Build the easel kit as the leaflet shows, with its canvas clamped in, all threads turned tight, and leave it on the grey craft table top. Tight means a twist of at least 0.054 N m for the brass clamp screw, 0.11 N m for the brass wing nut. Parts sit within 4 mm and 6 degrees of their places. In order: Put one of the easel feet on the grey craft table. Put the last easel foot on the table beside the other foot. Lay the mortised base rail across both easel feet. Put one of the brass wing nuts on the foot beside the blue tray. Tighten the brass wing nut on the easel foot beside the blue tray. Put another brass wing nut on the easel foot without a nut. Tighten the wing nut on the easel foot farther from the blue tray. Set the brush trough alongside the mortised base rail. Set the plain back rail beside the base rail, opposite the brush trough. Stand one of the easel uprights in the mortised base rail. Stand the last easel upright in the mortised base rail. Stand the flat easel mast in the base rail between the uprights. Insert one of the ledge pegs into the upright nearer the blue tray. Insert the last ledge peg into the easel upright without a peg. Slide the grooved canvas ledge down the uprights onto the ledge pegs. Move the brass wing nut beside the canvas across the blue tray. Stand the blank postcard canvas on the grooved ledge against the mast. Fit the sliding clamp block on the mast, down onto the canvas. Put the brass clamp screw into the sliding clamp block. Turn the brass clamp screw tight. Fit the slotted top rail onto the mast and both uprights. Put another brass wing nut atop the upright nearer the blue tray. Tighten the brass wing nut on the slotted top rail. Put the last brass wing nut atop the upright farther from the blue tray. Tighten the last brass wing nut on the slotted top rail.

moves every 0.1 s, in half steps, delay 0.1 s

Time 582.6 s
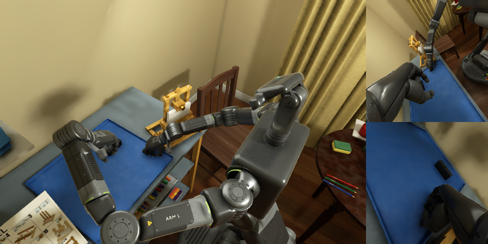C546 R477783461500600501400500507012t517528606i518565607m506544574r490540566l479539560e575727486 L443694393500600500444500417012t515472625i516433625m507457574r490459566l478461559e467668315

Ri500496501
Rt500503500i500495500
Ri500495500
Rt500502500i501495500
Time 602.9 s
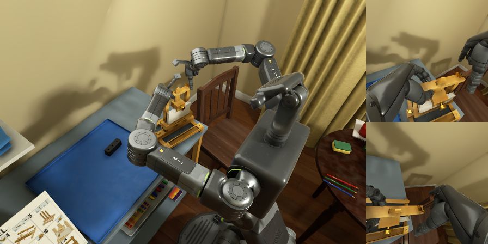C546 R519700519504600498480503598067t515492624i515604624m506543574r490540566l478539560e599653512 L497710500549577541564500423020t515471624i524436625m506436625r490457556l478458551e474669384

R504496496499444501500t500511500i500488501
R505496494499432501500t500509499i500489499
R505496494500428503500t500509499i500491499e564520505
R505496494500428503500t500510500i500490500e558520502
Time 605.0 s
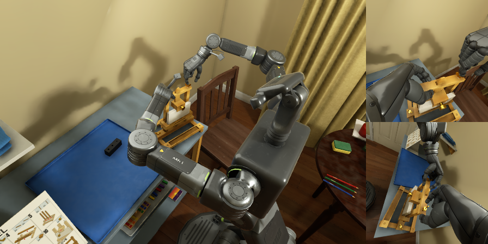C546 R522699517500600500412500452020t515522624i515571625m506543574r490540566l479539560e616665515 L497710500549577541564500423020t515471624i524436625m506436625r490457556l478458551e474669383

R497534500
R490530507500498500500
R482510516
R484500520500498500500
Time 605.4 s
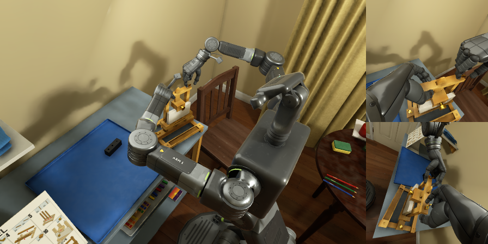C546 R521704518500600500413500451020t515522624i515571625m506543574r490540566l479539560e615667515 L497710500549577541564501423020t515471624i524436625m506436625r490457556l478458551e474669383

R493498526500498500500
R505496527501496501500e494496500
R515496525i499500500e503492500
R523496516501498499500e515498498
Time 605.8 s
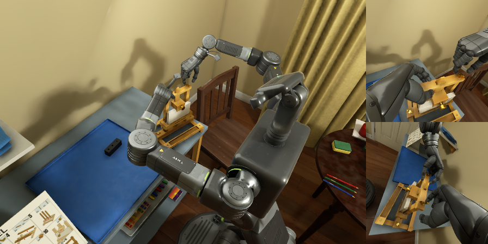C546 R520704524500600500414500449021t515522624i516573625m506543574r490540566l479539560e612667515 L497710501549577541564500423020t515471624i524435625m506435625r490457556l478458551e474669384

R530498506500498500500e520502499
R530498495500496500500i500497500e523504499
R528500485
R517498475i500496500
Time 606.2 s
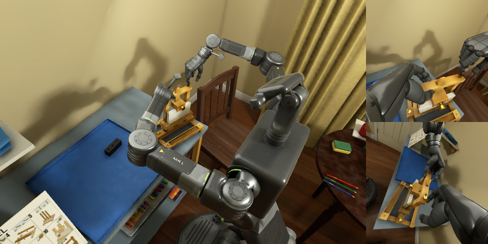C546 R526704525499600500415500448022t515522624i514574626m506543574r490540566l479539560e616666515 L497710500549577541563501423020t515471624i524436625m506436625r490457556l478458551e474669383

R510498468500496500500
R497498468i501496499
R487498469501496499500
R476498475501496499500i501500500
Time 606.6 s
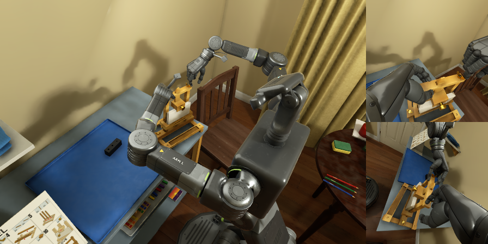C546 R527704520499600500416500446019t515522624i515568625m506543574r490540566l479539560e619667514 L497710500549577541564500423020t515471624i524436625m506435625r490457556l478458551e474669383

R471498484500496500500i500503501
R469498498i500504501
R472498510500498500500
R480498519500498500500i499504500
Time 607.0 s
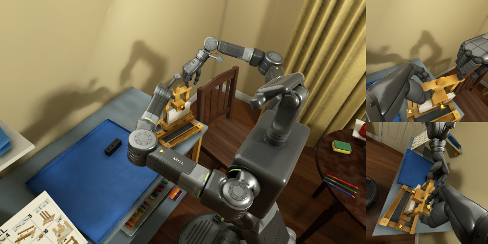C546 R521704518500600500417500444019t515522624i516569625m506543574r490540566l479539560e614667515 L497710501549577541564500423020t515471624i524435625m506435625r490457556l478458551e474669383

R487498526500496500500i499504500
R500498527
R511498526501498501500i499502500
R522498520501498501500i499500500
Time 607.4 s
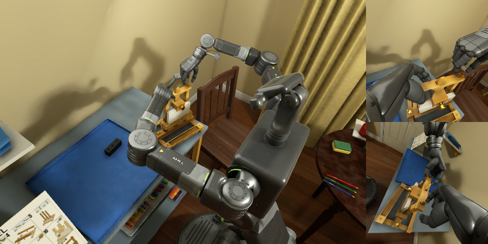C546 R519704523500600500418500442022t515522624i515574625m506543574r490540566l479539560e609667515 L497710501549576541564500423020t515470624i524435625m506435625r490457556l478458551e474669383

R527498512500498500500i499498500
R530498500500496500500i500496500
R528498488e525496499
R522498479i501494500
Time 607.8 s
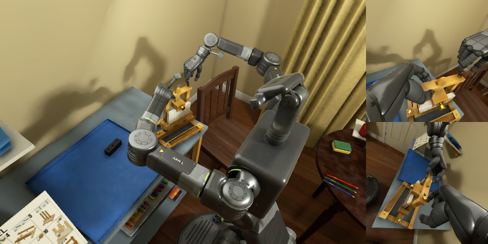C546 R525704525499600500419499441023t515522624i514576626m506543574r490540566l479539560e612667515 L497710500549577541563501423020t515471624i524435625m506435625r490457556l478458551e474669383

R516498471501496499500i501494499
R503500467i501495499 L500508497
R493498466499496499500i502496500
R479498473
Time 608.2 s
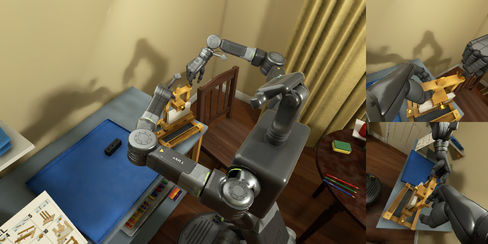C546 R527704521500600501420500440019t515522624i515568625m506543574r490540566l479539560e617667515 L497710500549577541563500423020t515471624i524435625m506435625r490457556l478458551e474669383

R472498480500496500500
R470498494i500503500
R470498505500496500500i499504500
R475498515i499505500
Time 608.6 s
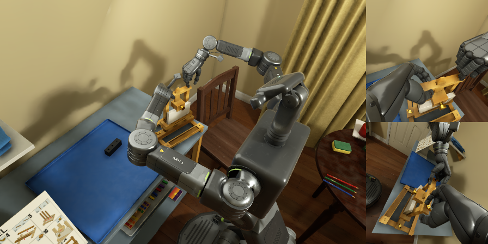C546 R522704518500600500422500438018t515522624i516567625m506543574r490540566l479539560e612667515 L497710500549577541564500423020t515470624i524435625m506435625r490457556l478458551e474669383

R482498522500496500500i498505500
R494498527
R505498527501498501500
R518498522501498501500
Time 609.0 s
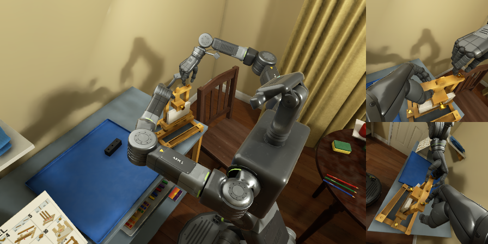C546 R519705522500600500423500436021t515522624i515573625m506543574r490540566l479539560e607667515 L497710501549577541564500423020t515470624i524435625m506435625r490457556l478458551e474669384

R526498516
R530498506501498499500e523496499
R530498495501496499500i500496500e525496499
R525498482500496500500i501495501e525496499
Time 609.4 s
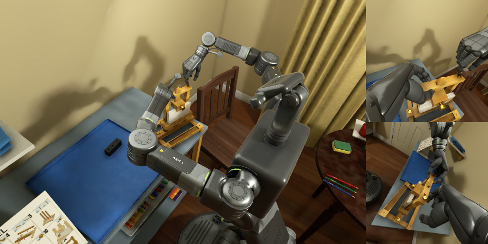C546 R524705526500600500424500435023t515522624i514575625m506543574r490540566l479539560e609667515 L497710501549577541564501423020t515471624i524435625m506435625r490457556l478458551e474669384

R519498474i501494500e521502501
R507498469500496500500
R497498468i501496500
R485500469499496499500
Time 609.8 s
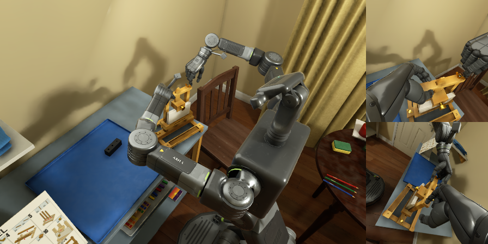C546 R527704522499600500425500433020t515522624i515569625m506543574r490540566l479539560e614667515 L497710500549577541563500423020t515471624i524435625m506435625r490457556l478458551e474669383

R476500475i501501500
R470498488500496500500i500503500
R469498501i500504500
R474498511500496500500i499505500
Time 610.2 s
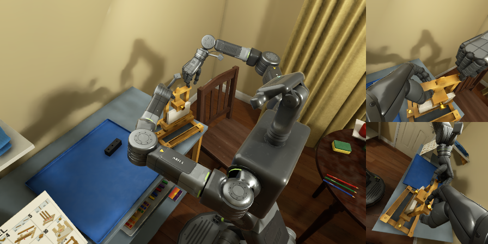C546 R522705518500600500427500431019t515522624i516568625m506543574r490540566l479539560e610667515 L497710500549577541564500423020t515470624i524435625m506435625r490457556l478458551e474669383

R480498519
R491496524501498501500i499504501
R500496527501498501500
R512498525i499501500
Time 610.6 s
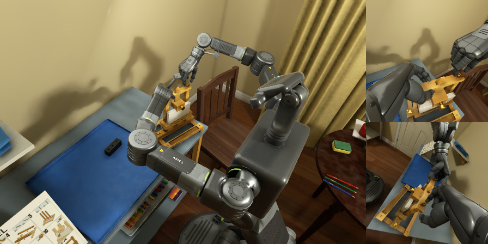C546 R519705523500600500429500430022t515522624i515573626m506543574r490540566l479539560e604667515 L497710501549576541564500423020t515470624i524435625m506435625r490457556l478458551e474669384

R522498520500498500500
R529498510501496499500i500497499
R530498500e525494499
R528498488500496500500i501494499
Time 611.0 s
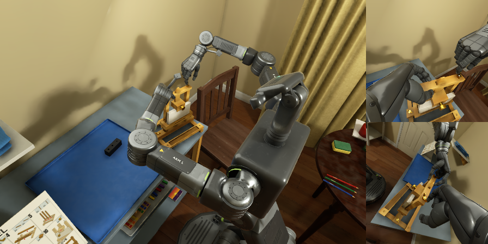C546 R523705526500600500430500428023t515522624i514576626m506543574r490540566l479539560e605667515 L497710501549577541564500423020t515471624i524435625m506435625r490457556l478458551e474669384

R523498478
R513498471500496500500i501494500
R503500467
R489500468500496500500
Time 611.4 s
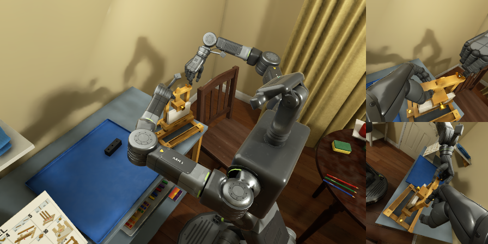C546 R526705523499600500432500427019t515522624i515569625m506543574r490540566l479539560e611667515 L497710500549577541563501423020t515471624i524435625m506435625r490457556l478458551e474669383

R479500473i500501500
R472498483500496500500i500503500
R470498494i499504501
R472498507500498500500i499505501
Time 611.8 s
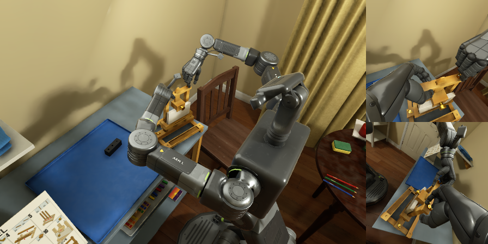C546 R523705519500600500433500425019t515522624i516568625m506543574r490540566l479539560e609667515 L497710500549577541564500423020t515470624i524435625m506435625r490457556l478458551e474669383

R476498514500498500500
R485496510i499504500
Ri499504500
hold
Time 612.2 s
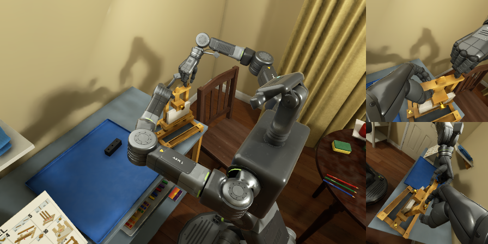C546 R519705521500600499434500425020t515522624i516570625m506543574r490540566l479539560e603667515 L496710501549577541564501423020t515470624i524434625m506435625r490457556l478458551e474669384

Ri498504500
Ri498504500
Ri498504500
hold
R498494496i498504501
R502490489
R507478487
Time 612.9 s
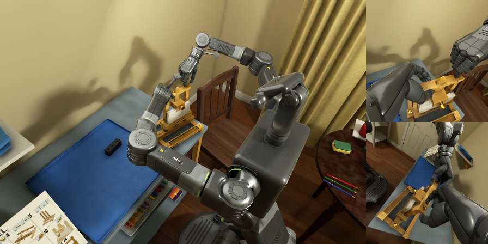C546 R519705520500600500434500424021t515522624i515572626m506543574r490540566l479539560e603667515 L497710501549577541564501423020t515470624i524434625m506435625r490457556l478458551e474669383

R508466491
R508466497i500498499
Ri501497499
hold
